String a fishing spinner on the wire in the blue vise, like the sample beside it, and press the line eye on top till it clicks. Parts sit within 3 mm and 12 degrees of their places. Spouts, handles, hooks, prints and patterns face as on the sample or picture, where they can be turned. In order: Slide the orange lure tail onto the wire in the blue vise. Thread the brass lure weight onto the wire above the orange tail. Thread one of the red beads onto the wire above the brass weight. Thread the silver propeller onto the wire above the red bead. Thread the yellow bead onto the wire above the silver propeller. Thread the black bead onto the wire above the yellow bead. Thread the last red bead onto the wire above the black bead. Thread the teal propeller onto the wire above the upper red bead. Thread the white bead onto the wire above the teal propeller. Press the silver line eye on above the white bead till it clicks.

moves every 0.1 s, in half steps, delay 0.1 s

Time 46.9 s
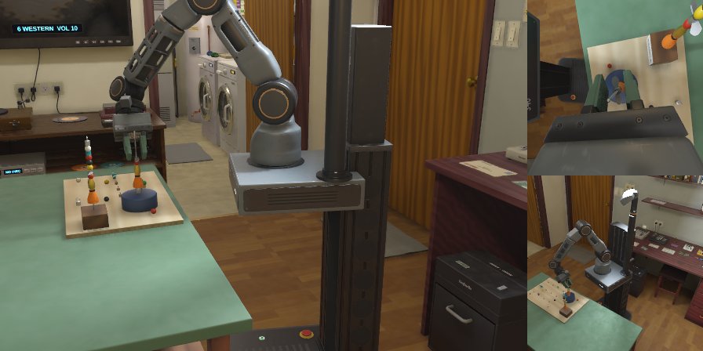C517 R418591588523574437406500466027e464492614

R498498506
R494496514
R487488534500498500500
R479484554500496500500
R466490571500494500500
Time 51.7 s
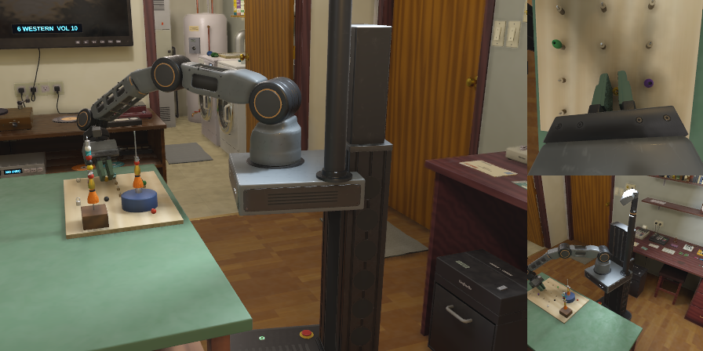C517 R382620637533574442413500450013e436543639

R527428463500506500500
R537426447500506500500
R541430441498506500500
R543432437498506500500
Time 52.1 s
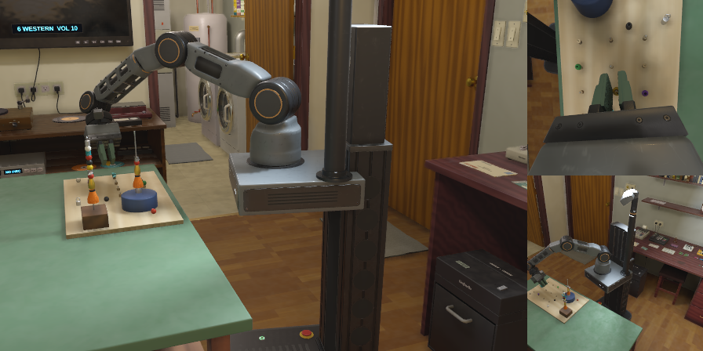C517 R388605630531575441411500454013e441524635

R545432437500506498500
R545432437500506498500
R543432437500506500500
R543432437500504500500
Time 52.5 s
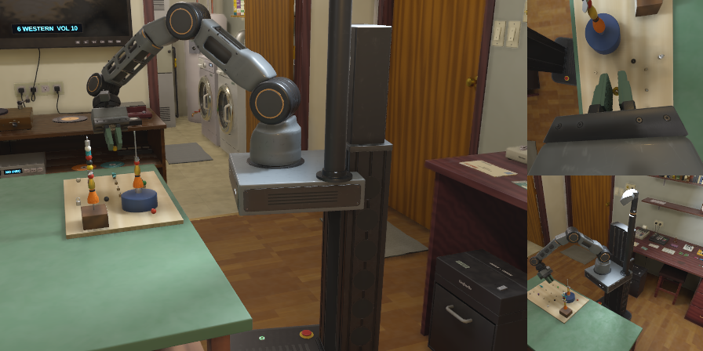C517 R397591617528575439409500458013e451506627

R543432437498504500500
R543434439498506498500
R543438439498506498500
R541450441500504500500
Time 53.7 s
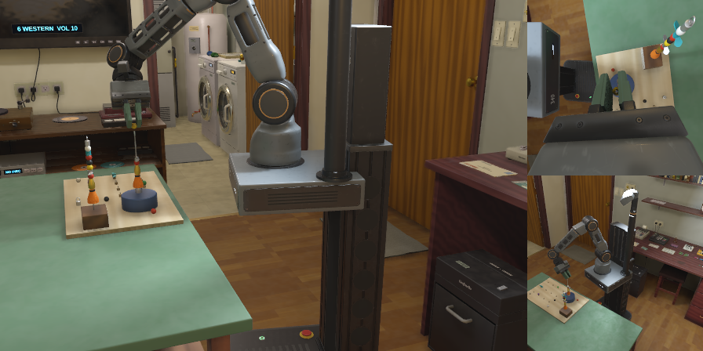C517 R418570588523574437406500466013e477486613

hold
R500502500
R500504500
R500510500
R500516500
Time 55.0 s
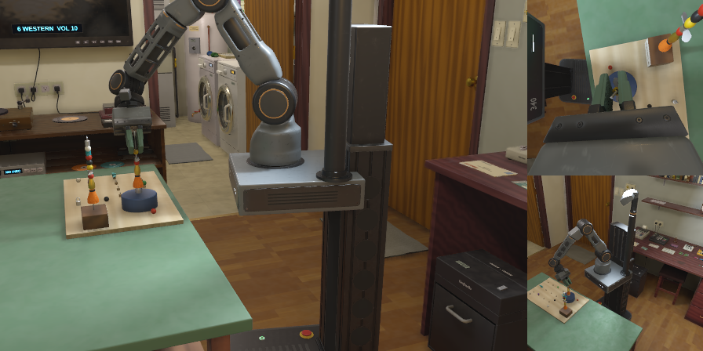C517 R418588588523574437406500466013e467491614

hold
hold
hold
hold
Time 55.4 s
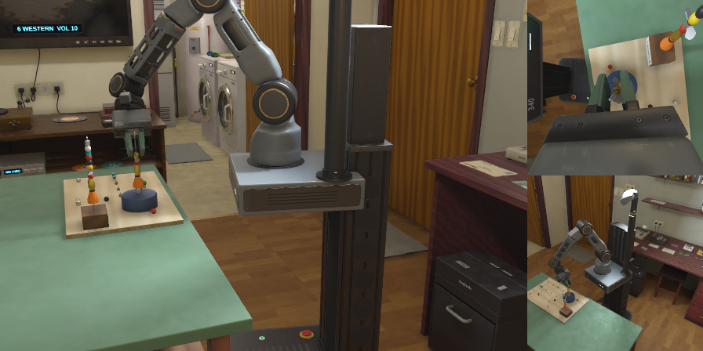C517 R418589588523575437406500466023e466491614

hold
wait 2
R498498506
R496496514
R487490532
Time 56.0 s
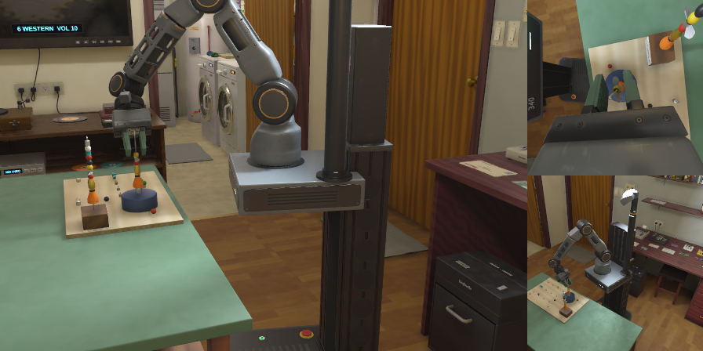C517 R418588589523575437406500466027e466491614

R477488547
R457506553
R439532543
R432556520
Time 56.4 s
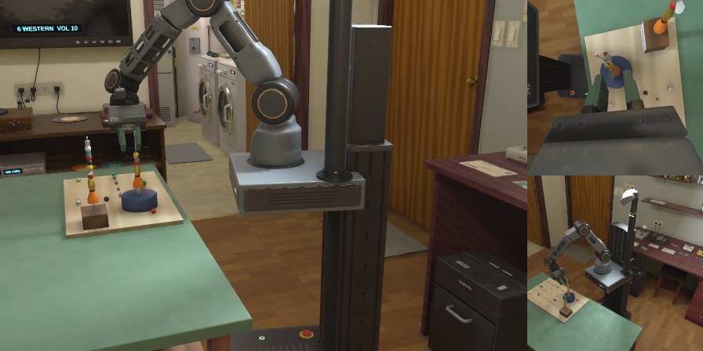C517 R411588598523574437406500466027e463494618

R432570502
R438576493500500500500
R446576493
R464566495
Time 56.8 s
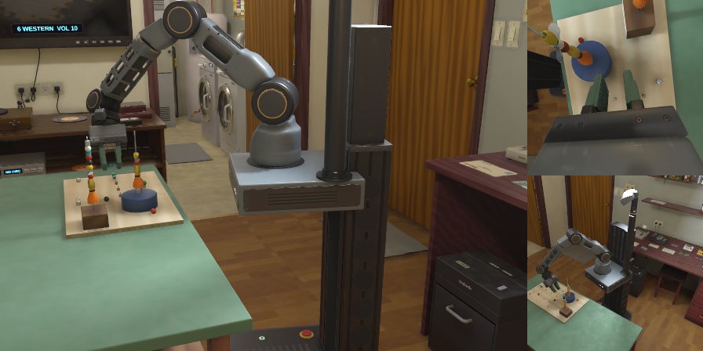C517 R397603599524574437406501465027e448507620

R480552496
R492532496
R498516498
R500506500
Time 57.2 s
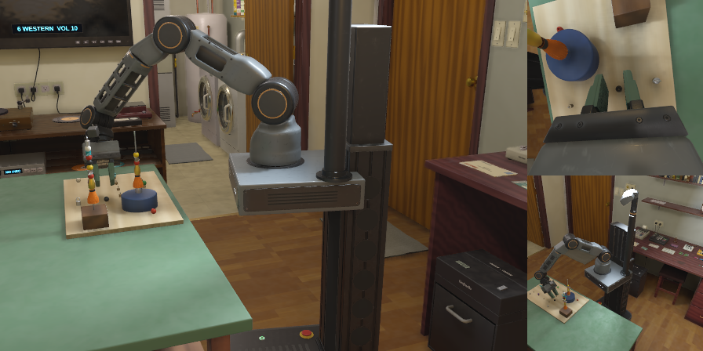C517 R393613599523574437406500466027e441516621

hold
hold
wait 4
R500506500
R500512500
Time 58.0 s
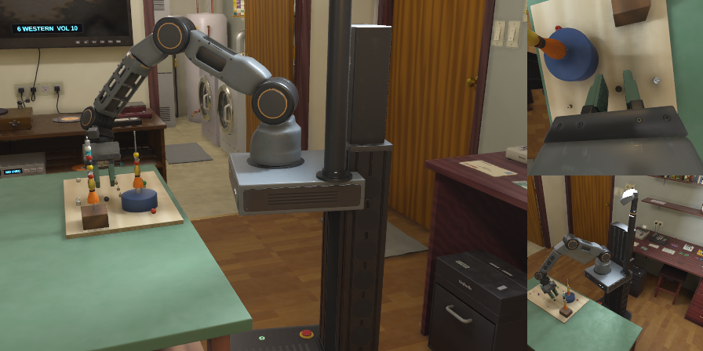C517 R393613599523574437406500466027e441517621

R500524500
R502532500
R502534500
R500530500
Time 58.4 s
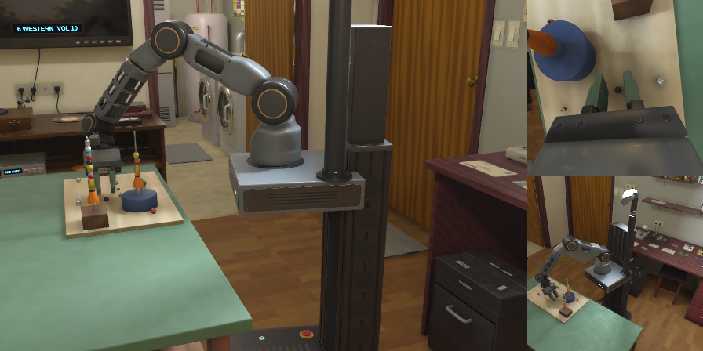C517 R393619599523574437406500466027e439520621

R500522500
R498512500
hold
hold
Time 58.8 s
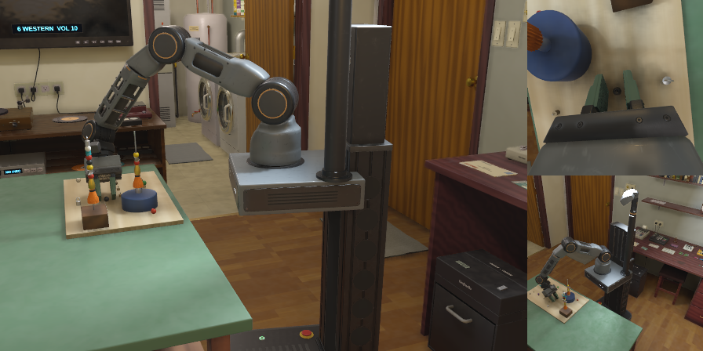C517 R393623599523574437406500466027e438523621

R502500500500500500483
hold
hold
hold
hold
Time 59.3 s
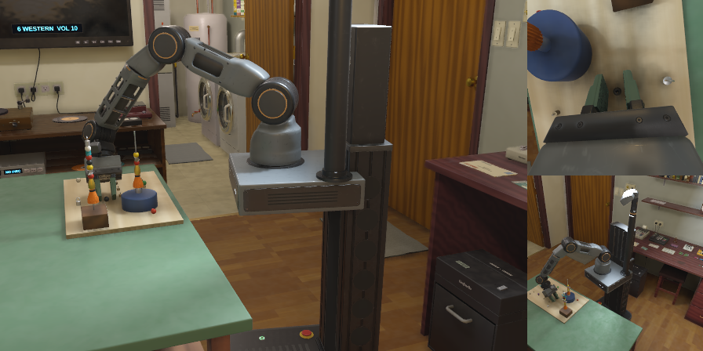C517 R393623599523574437406500466024e438523621

hold
hold
hold
R500496500
R500488500
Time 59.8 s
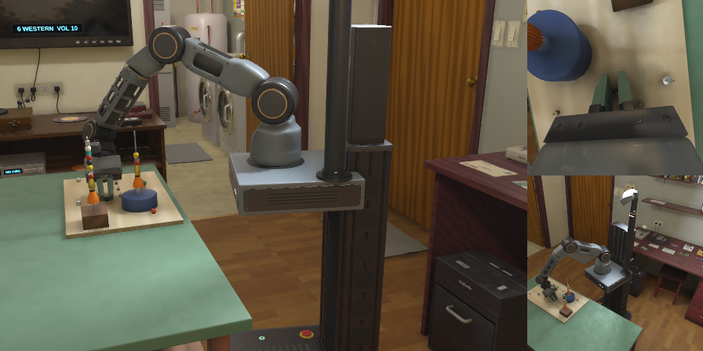C517 R393623599523574437406500466012e438523621

R500468500
R502448500
R510426496
R520412492
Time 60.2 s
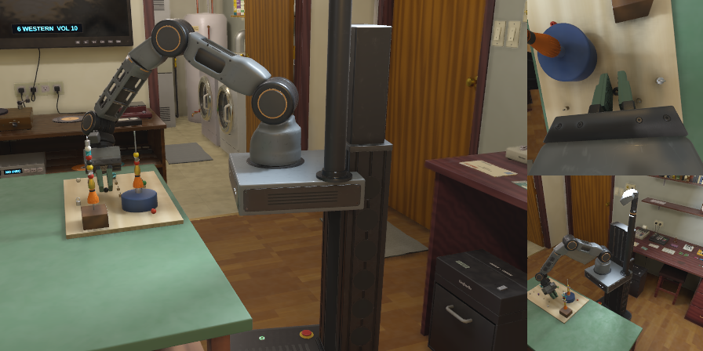C517 R393615599523574437406500466012e440518621

R530406487
R534406485
R536406485
R536406485
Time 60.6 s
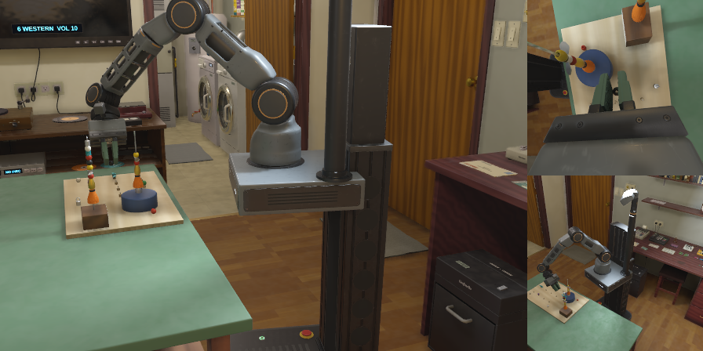C517 R400594596523575437406500466012e451504618

R536406485
R536410483
R540422481
R544440481
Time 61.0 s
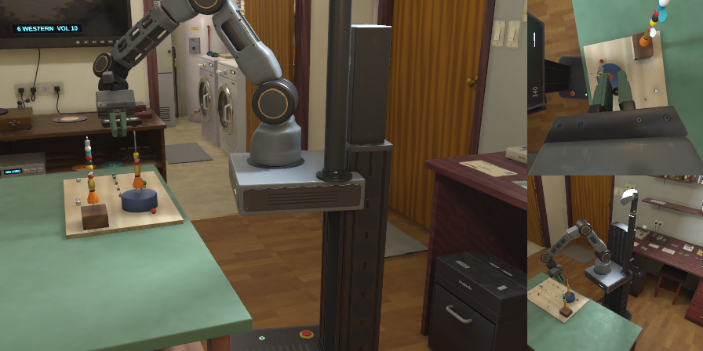C517 R408575592523575437406500466012e465492615

R544470481
R538498483
R526508489
R512506494
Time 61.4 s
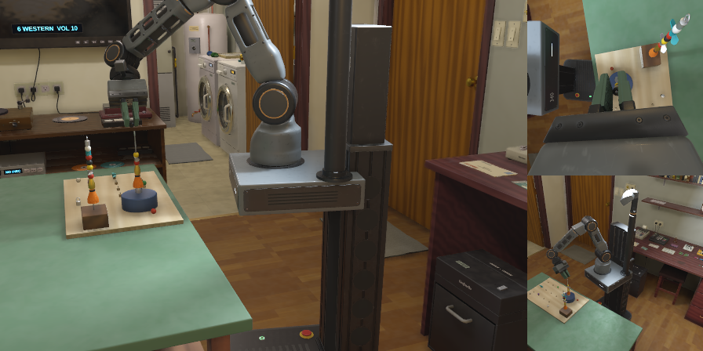C517 R417570589523574437406500466012e476486613

R504502498
hold
hold
R500502500
R500506500
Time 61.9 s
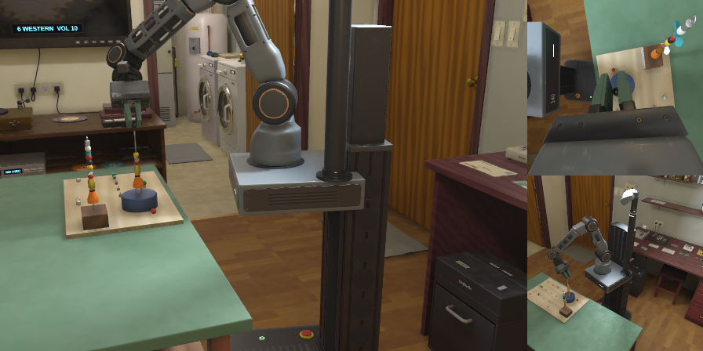C517 R418570588523574437406500466012e476486613

R500512500
R500520500
R500536500
R500548500
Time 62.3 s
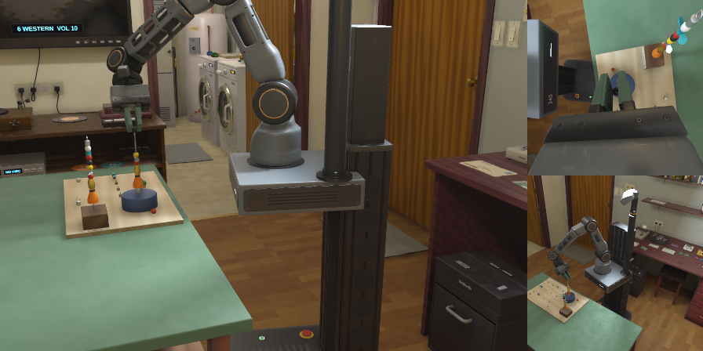C517 R418574588523574437406500466012e475486613

R500552500
R500548500
R500534500
R500518502500500500515
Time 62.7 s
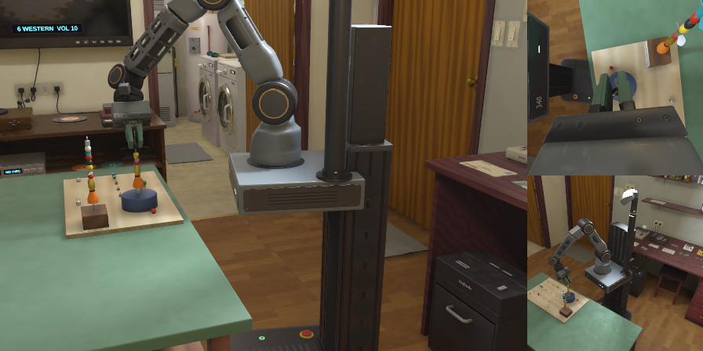C517 R418584588523574437406500466012e469489613

R500508502
R500502500
hold
hold
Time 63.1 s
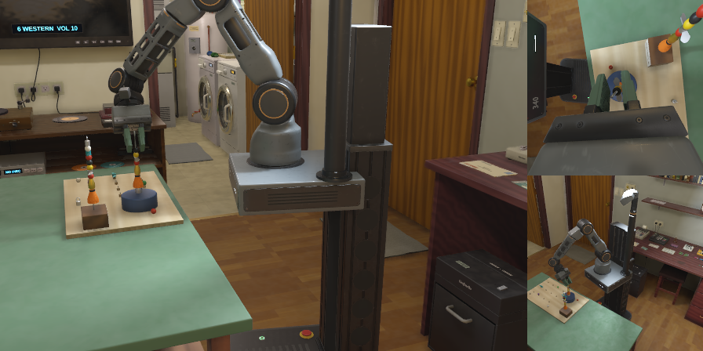C517 R418586588523574437406500466026e467490614

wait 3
R500494500
R500486500502502502500
R500464500508504504500
R500442498512504504500
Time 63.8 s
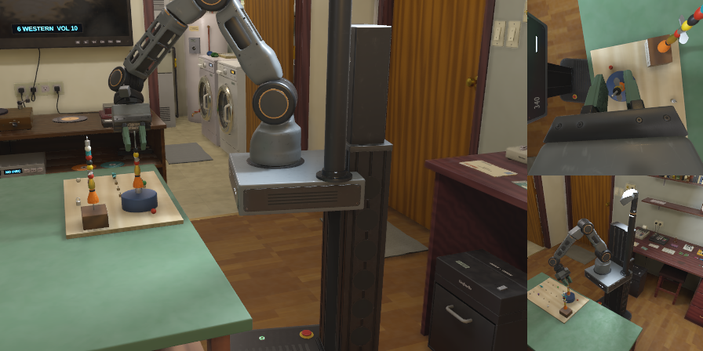C517 R418584588523575437406500466027e469490613

R500422496516504504500
R504412492520506506500
R521416476522508507500
R539436461522508507500
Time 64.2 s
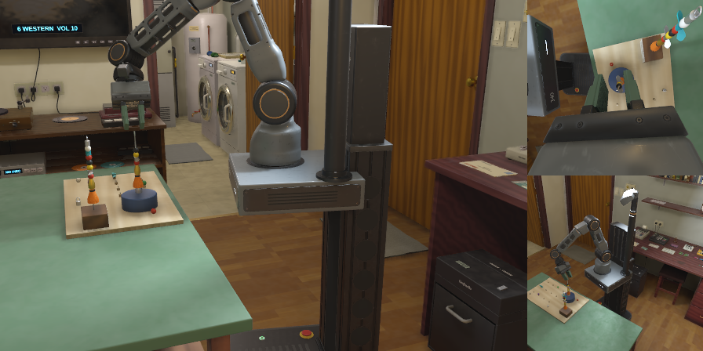C517 R418569587517582446405500470027e482484611

R543490457520506504500
R537544461520504504500
R525580473522506505500
R514594482526508507500
